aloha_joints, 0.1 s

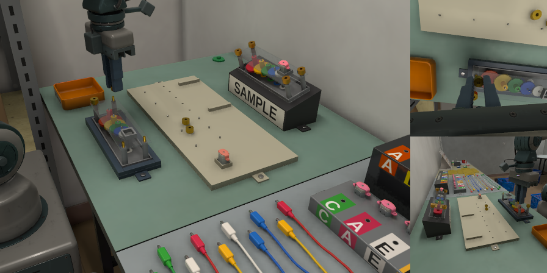R joints -27 -13 -8 130 -2 63 -172, 329 83 914, 0 0 -100, 21 -98 0, 15. Torso joints 333. Camera 112 -695 1275, 41 74 -53, 88 -48 1
[-0.463, -0.228, -0.139, 2.266, -0.032, 1.101, -3.008, 0.13, 0.333]

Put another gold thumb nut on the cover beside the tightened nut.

[-0.478, -0.228, -0.137, 2.285, -0.033, 1.084, -3.005, 0.08, 0.333]
